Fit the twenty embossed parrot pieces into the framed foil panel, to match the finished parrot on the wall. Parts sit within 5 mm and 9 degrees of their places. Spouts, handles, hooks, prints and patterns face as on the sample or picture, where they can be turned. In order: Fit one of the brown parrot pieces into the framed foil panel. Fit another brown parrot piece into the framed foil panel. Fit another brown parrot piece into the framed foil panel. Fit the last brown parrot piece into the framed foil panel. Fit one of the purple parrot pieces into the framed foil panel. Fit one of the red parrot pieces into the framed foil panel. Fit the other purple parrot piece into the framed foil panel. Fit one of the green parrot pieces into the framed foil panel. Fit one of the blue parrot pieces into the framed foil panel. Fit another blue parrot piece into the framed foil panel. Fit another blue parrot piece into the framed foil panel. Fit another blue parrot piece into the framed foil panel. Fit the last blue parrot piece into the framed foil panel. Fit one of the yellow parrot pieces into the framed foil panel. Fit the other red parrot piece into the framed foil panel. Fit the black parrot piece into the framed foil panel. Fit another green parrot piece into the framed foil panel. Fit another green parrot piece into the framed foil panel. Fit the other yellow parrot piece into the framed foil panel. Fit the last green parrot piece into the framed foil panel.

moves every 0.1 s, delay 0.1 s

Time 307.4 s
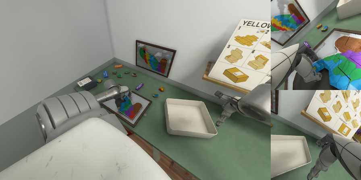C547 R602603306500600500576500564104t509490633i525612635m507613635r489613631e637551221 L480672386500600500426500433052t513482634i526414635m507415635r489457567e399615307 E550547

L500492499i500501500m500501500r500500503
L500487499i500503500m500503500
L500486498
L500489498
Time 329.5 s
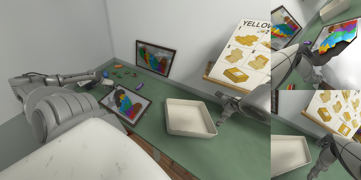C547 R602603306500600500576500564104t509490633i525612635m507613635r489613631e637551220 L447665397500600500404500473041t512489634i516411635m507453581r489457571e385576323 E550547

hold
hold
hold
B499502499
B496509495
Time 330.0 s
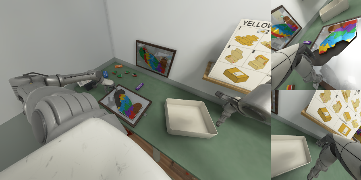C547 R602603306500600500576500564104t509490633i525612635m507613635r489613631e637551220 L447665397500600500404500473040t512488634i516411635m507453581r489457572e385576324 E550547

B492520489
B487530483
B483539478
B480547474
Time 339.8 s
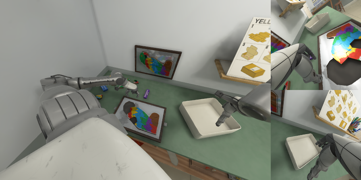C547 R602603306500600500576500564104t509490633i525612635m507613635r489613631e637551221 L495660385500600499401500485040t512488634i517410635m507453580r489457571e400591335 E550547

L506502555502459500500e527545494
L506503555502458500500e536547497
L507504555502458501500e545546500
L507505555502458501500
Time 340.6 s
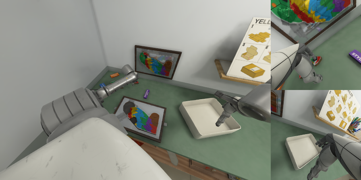C547 R602603306500600500576500564104t509490633i525612635m507613635r489613631e637551220 L500664432501600499477499403040t512488634i517410635m507453580r489457571e437620339 E550547

L505507531501476501500
L503506521501483501500
L502504511502489502500
L501502504
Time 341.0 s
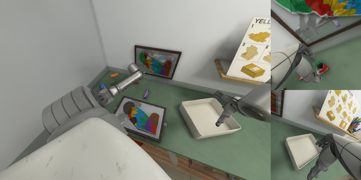C547 R601603305500600500576500564104t509490633i525612635m507613635r489613631e636551220 L501667442500600499504499400040t512488634i517410635m507453580r489457571e452621343 E550547

L501501500501499501500
hold
hold
hold
L500502498500499500500
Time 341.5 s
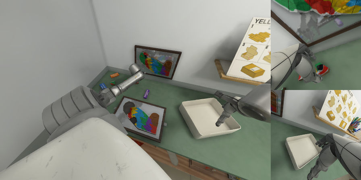C547 R601603306500600500576500564104t509490633i525612635m507613635r489613631e636551220 L501668443500600500505500400040t512488634i517410635m507453580r489457571e453621343 E550547

L500506498500498500500
L501510498500498500500
L500512498t500499500i499502500
L500510498t501496500i500505500
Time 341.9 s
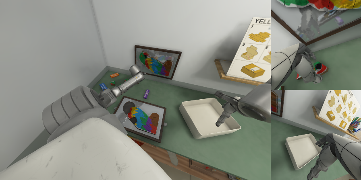C547 R601603306500600500576500564104t509490633i525612635m507613635r489613631e636551220 L501672443500600500507500400040t512488634i517410635m507453580r489457571e454621343 E550547

L500507498t501492500i500508500
Lt502490500i500510500
Lt501492500i500505500
Lt499504500i500501500
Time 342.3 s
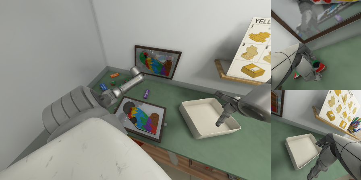C547 R601603306500600500576500564104t509490633i525612635m507613635r489613631e636551220 L501675443500600500507500400029t513481634i516418636m507453580r489457571e455622342 E550547

L499499499t499500499i500505499m500500499r500500499
Lt500497499i501508499m500500497r500500497
Lt500495499m500500496
L500497498t501492499i501507499r500500497
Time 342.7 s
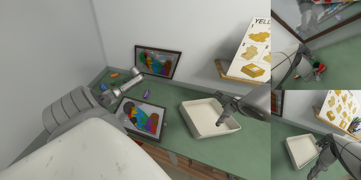C547 R601603306500600500576500564104t509490633i525612635m507613635r489613631e636551220 L501675443500600500507500400030t513483634i517421635m507453577r489457569e455622342 E550547

L500492498t500492499m500500497r500500497
L500487498t500493500i500507499m500500497r500500497
L500483497500503500500t500493500m500500497r500500497
L499482495500507500500t500493500m500500497r500499497
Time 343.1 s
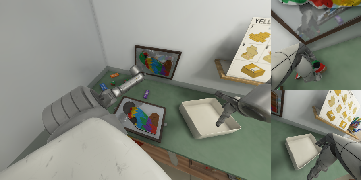C547 R601603306500600500576500564104t509490633i525612635m507613635r489613631e636551220 L501672442500600500507500400030t513483634i516421635m507453574r489457566e454622342 E550547

L498482491500513499500e479493502
L497483487500520500500t500493499m500499498r500499498
L497485482500528500500
L497487478500534500500t500493499m500499498r500499499
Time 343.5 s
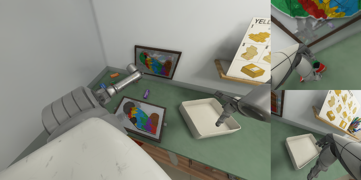C547 R601603306500600500576500564104t509490633i525612635m507613635r489613631e636551220 L500664437499600500478500402030t513483634i516421635m507452571r489455563e441619342 E550547

L496489475500539499500
L496491474499541499500
L496493474499542499500
L496494474499542499500
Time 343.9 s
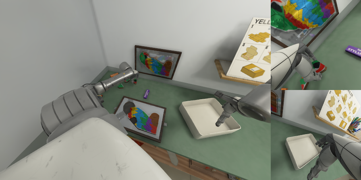C547 R602603306500600500576500564104t509490633i525612635m507613635r489613631e637551220 L499661427499600501428500431030t513483634i516421635m507452569r489455562e424608343 E550547

L496495474499541499500
L496496474499541499500e492475513
L496497474499542500500e501483512
L496497474499542500500
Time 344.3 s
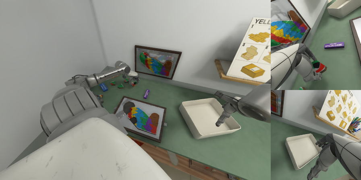C547 R602603306500600500576500564104t509490633i525612635m507613635r489613631e637551220 L498660418499600501403500476030t513483634i516421635m507452569r489455562e418598347 E550547

L496497474499542500500t500493499r500499500
L497498474499542500500t500493499
L497498474499542500500t500493499
L496499474499541500500t500493499
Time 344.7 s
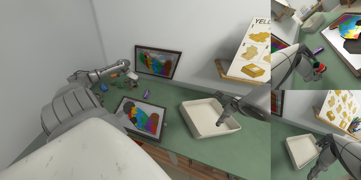C547 R602603306500600500576500564104t509490633i525612635m507613635r489613631e637551220 L496660408500600501406499535030t513483634i516421635m507452569r489454562e421594351 E550547

L496499474499542500500t500493499
L496499474499542501500t500493499
L496499474499542501500t500493499
L497499474499541501500t500493499
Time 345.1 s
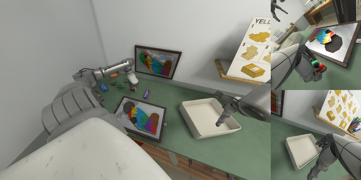C547 R602603305500600500576500564104t509490633i525612635m507613635r489613631e637551220 L494660396500600501449499586030t513482634i516421635m507452569r489454562e428593356 E550547

L497500473499541501500t500493499
L496500473499542501500t500493499e514490511
L497501474500542501500t500493499e512480515
L496501475500542501500t499493499e511476515
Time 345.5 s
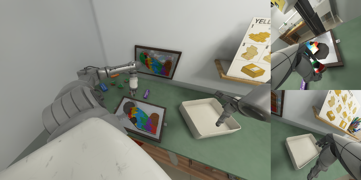C547 R602603305500600500576500564104t509490633i525612635m507613635r489613631e637551220 L493661387500600501500499600030t513482634i516421635m507452569r489454562e432591358 E550547

L496502474499541501500t499493499e512479513
L496502474499541501500t499493499i501507499e511484510
L496503474500540500500t499493499e510489508
L496504475500538500500t499493499e509490507
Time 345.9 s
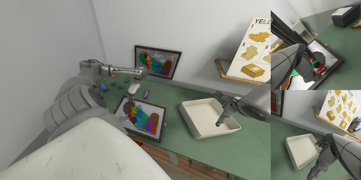C547 R601603306500600500576500564104t509490633i525612635m507613635r489613631e636551220 L492662376500600500557500582030t513483634i516421635m507452569r489454562e435582363 E550547

L497505478500534500500t499493500e510493506
L497505482500528501500t500493500e509494505
L498505487500520501500t500493499e508498503
L499504491500513500500t500493499
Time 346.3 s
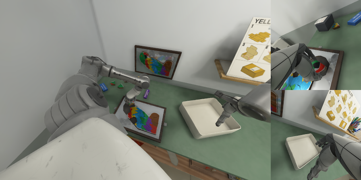C547 R601603306500600500576500564104t509490633i525612635m507613635r489613631e636551221 L490665368500600500589500546030t513483634i516421635m507452569r489454562e438578366 E550547

L499503494500507500500t500493499
L499501497t500493499
L500500498t500493499
Lt500493499
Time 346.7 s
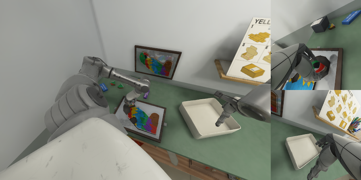C547 R601603306500600500576500564104t509490633i525612635m507613635r489613631e636551220 L490667367500600500592500540030t513482634i516421635m507452569r489454562e439579366 E550547

L500499499t499493499
Lt499493499
Lt499493499
L499503498500499500500t499493499
L498507498t499493499
L498510498t499493499
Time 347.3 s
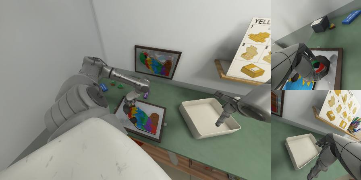C547 R601603306500600500576500564104t509490633i525612635m507613635r489613631e636551221 L490668367500600500591500541030t513483634i516421635m507452569r489454562e439580366 E550547

L500510498t499493499
L504507498t499493499
L508503498t500495500i501505500
L507501498t500498500i500502500
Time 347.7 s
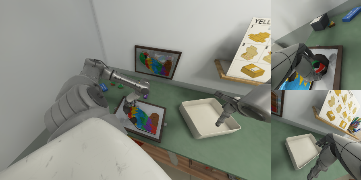C547 R601603306500600500576500564104t509490633i525612635m507613635r489613631e637551220 L490672366500600500591500541030t513483634i516421635m507452569r489454562e440582365 E550547

L504501498t500501500i500499500
hold
Lt500502500
Li500499500
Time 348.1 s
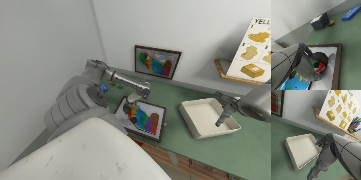C547 R601603306500600500576500564104t509490633i525612635m507613635r489613631e636551221 L492672366500600500591500541032t513483634i516418636m507452569r489454562e441583365 E550547

Lt499504500i500497500
Lt499507500i500496500
hold
Lt499506500i500499500
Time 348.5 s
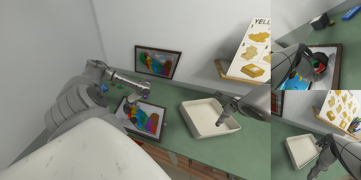C547 R601603306500600500576500564104t509490633i525612635m507613635r489613631e636551221 L492672366500600500591500541036t513486634i516415635m507452569r489454562e441583365 E550547

L500498499500499500500t499505500
L500489499500497500500
L501480501500493500500t500499500i500498500m500501503r500501502
L504477503500487500500t501496500m500501506r500502505
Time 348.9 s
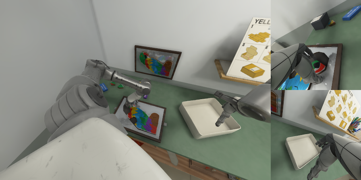C547 R601603306500600500576500564104t509490633i525612635m507613635r489613631e636551220 L492670366500600500590500544042t512492634i516415635m507452569r489454562e440581366 E550547

L506480505500480500500t501495500m500500507r500502507
L508485507500473500500m500500507
L509489509500467500500m500500505r500501504
L510491511499462500500
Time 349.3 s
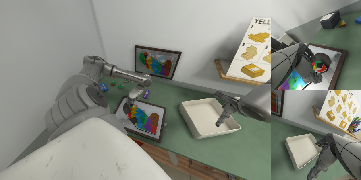C547 R601603306500600500576500564104t509490633i525612635m507613635r489613631e636551221 L495663369500600501576500565038t512487634i516413635m507453577r489456569e440578367 E550547

L510493511499460500500
L510496511500460500500m500500501r500500501
L510498511500460499500
L511499512500460499500
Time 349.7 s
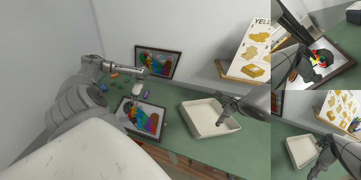C547 R601603306500600500576500564104t509490633i525612635m507613635r489613631e636551220 L500660374499600500521500598037t513486634i516413635m507453580r489457571e436576366 E550547

L511499513501460499500e489496497
L510500513501460500500e488495497
L509500513500459500500e486495496
L509500513500459499500e483495494
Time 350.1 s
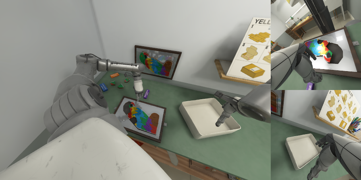C547 R601603306500600500576500564104t509490633i525612635m507613635r489613631e637551220 L505660380499600500463500593037t513486634i516413635m507453580r489457571e431574364 E550547

L509500514501460499500e484494494
L509500514501460499500e484492494
L509500515501459499500e486492495
L509500515501459499500e488491496
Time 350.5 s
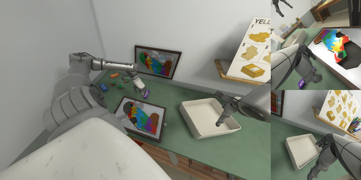C547 R602603306500600500576500564104t509490633i525612635m507613635r489613631e637551220 L509661387499600499417500556037t513486634i516413635m507453580r489457571e424570362 E550547

L508500516501460499500e490488497
L507500516502462500500e494489499
L507500516502463500500e491505494
L507499516501463499500e488524488
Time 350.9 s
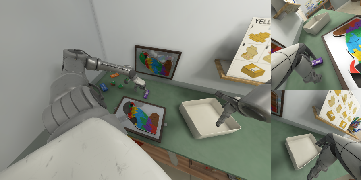C547 R602603306500600500576500564104t509490633i525612635m507613635r489613631e637551220 L512661394499600499400499508037t513486634i516413635m507453580r489457571e421566361 E550547

L507500516501462499500e490540484
L506499519502461499500e494550481
L504500523502460499500
L501501527502460500500
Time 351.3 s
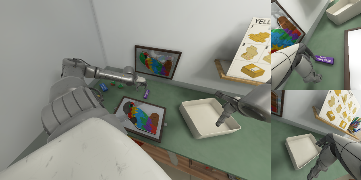C547 R602603306500600500576500564104t509490633i525612635m507613635r489613631e637551220 L515661403500600498414499448037t513486634i516413635m507453580r489457571e418584354 E550547

L498501530502459501500
L492501535502459501500
L485501541502460501500
L474502546502465501500
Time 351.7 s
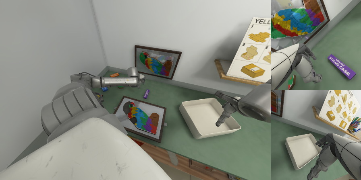C547 R602603306500600500576500564104t509490633i525612635m507613635r489613631e637551220 L512662418501600498458499409037t513486634i516413635m507453580r489457571e426600350 E550547

L463503548502472501500
L454504545501481501500e506498505
L448504540501490501500e497491505
L450505532502495501500e494491503
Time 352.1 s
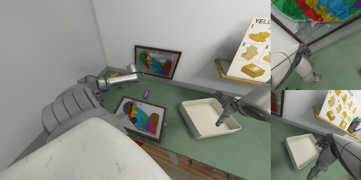C547 R601603306500600500576500564104t509490633i525612635m507613635r489613631e636551220 L496664437501600499492499400037t513486634i516413635m507453580r489457571e428600352 E550547

L456506524
L466506516
L476505510
L487503505
